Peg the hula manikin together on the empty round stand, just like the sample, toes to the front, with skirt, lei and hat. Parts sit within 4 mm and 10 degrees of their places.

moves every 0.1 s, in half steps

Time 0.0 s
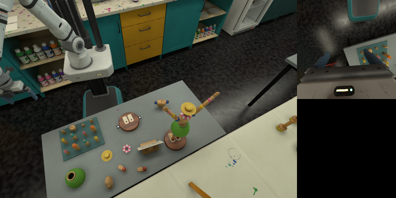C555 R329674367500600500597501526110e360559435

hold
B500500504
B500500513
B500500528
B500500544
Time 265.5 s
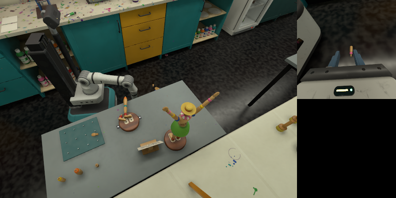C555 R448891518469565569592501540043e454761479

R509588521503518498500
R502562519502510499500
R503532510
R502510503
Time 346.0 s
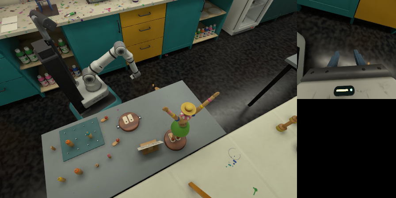C555 R457834573475574562576476560047e440703527

R502500499 B545518440
B550515431
B554513425
B557511421
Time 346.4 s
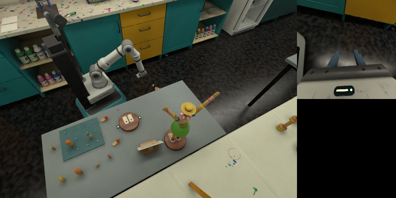C555 R473834577479574563580476555047e456703533

R502500499500502500500 B560508417
B562505416
B562503414
B560500415
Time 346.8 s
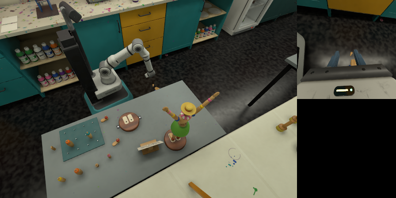C555 R500834578487574565586476545047e478703536

B558498420
B555495427
B552493434
B547491444
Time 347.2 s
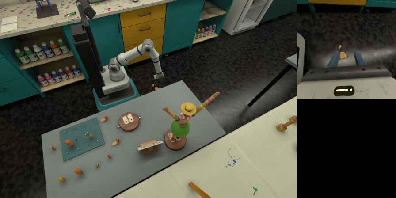C555 R532834571498574567593476529047e500703533

B542489457
B537488472
R498500501500498500500 B531486485
R498500504 B524486494
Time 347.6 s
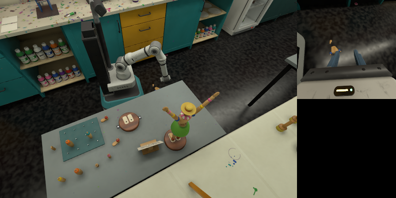C555 R551834561506574566595476518047e515703528

R500500503 B517485502
B511484507
hold
hold
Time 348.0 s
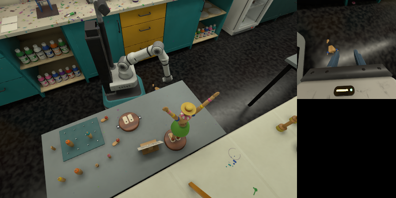C555 R556834562507574566595476517047e519704529

hold
hold
hold
hold
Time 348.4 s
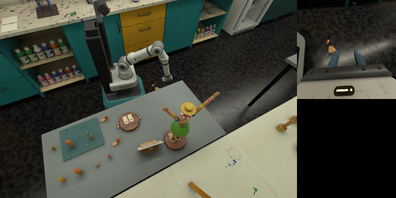C555 R556834562506574566595476518047e519704529

R490506477502508503540 B500500500
R479512450506516508540
R465516423510526510540
R456524408511534514540
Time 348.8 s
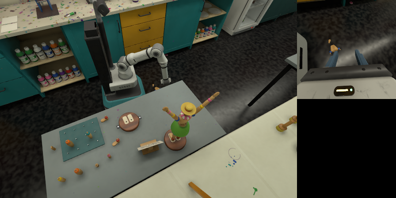C555 R551837552511572569598480506059e518706520

R446522398515542516540
R442522396516546518540
R437522397516550518533
R434520399518552516500
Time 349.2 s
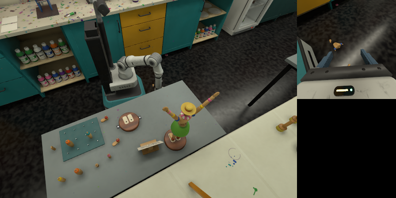C555 R540841532524566571597492476091e511711496

R431520399518556516500
R434522399521558517500
R434524399520558515500
R433528398518558514500
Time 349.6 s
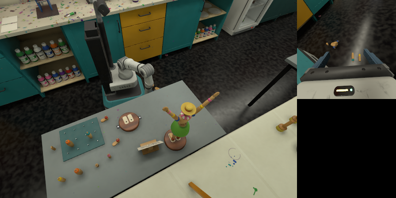C555 R526846510546560566578509438110e494719472

R433530398517556512500
R500500500500500500500
hold
hold
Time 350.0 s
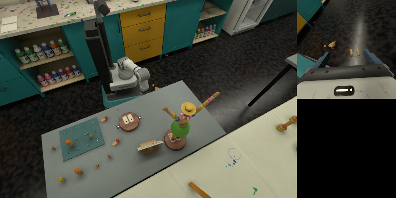C555 R520848501555558561565516426110e489721466

hold
hold
R503498498
R520492487
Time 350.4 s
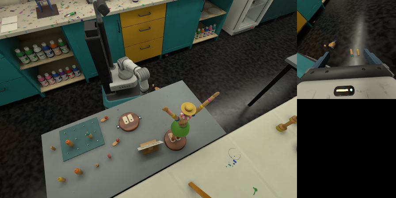C555 R520848501554558561566515426110e488721466

R535486473
R536484464500504500500
R526486455502510499500
R501490433504520499500
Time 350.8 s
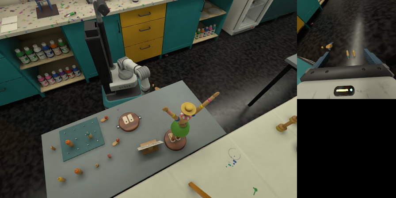C555 R526845495555558560564515425110e488718468

R475496413506532498500
R452510403504538499500
R438526404506540501500
R427540410504538502500
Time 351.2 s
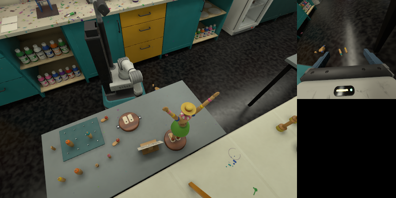C555 R517847474570556545542519411110e473722457

R423550418502534503500
R421558425501530502500
R420564430498528501500
R420568433496526501500
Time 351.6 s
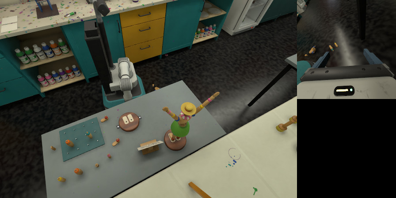C555 R502857459578555530522521405110e453734448

R421570435494522502500
R420570436493520501500
R420570436489520499500
R417566436486520498500
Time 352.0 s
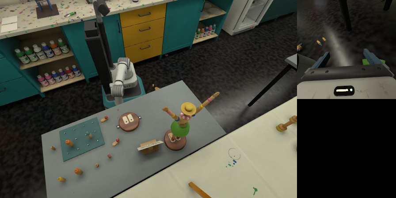C555 R484872444581556514506516402110e435749443

R415562434485520497500
R418558434485520497500
R428554440485518497500
R451546454486514498500
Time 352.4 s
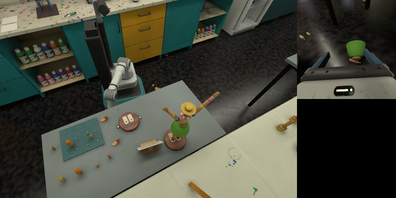C555 R464887429584554494490504401110e418763445

R474538470492508499500
R490522485496504501500
hold
hold
